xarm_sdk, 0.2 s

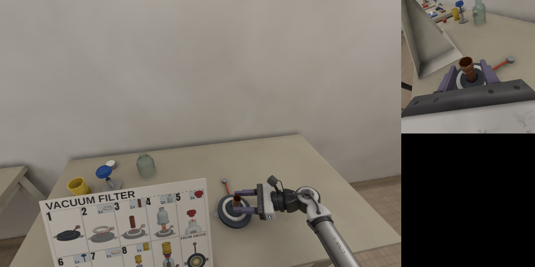R 569 -204 76, 35 86 -37, 93 -38 0, 54. Base. Camera 255 -14 666, 77 -13 -62, -17 -99 0
arm.set_servo_cartesian([569.3, -203.6, 76.0, -179.7, -68.0, 67.6])
arm.set_gripper_position(420)
base.move(0.0, 0.0, 0.0)

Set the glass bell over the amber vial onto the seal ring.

arm.set_servo_cartesian([576.1, -185.4, 98.2, -179.8, -67.8, 68.0])
arm.set_gripper_position(729)
base.move(-0.1, -0.2, 0.0)
